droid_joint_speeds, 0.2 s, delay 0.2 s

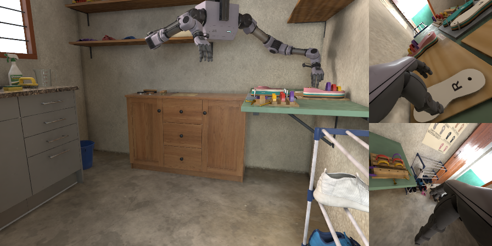R joints 0 59 127 -135 77 -148, 412 -310 1102, 0 0 -100, 100 0 0, 96, tips 15 -12 123, 26 105 124, 5 106 125, -16 106 122, -40 102 103. L joints 3 57 65 95 -63 -70, 405 614 929, 1 -1 -100, -79 61 -1, 79, tips 15 0 125, 25 -93 125, 5 -94 125, -11 -40 66, -27 -38 59. Torso joints 588. Base. Camera 1718 -998 1049, -90 38 -22, 39 92 0

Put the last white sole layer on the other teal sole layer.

[0.00, 0.01, 0.00, 0.00, -0.01, 0.00, 0.00, 0.000, 0.000, 0.000, 0.000, 0.000, 0.000, 0.000, 0.000, 0.000, 0.000, 0.000, 0.000, 0.000, 0.000, 0.000, 0.21, -0.20, -0.37, -0.14, -0.05, -0.27, 0.18, 0.000, 0.000, 0.000, 0.000, 0.000, 0.000, 0.000, 0.000, 0.000, 0.000, 0.000, 0.000, 0.000, 0.000, 0.000, 0.000, 0.000, 0.000, 0.00]
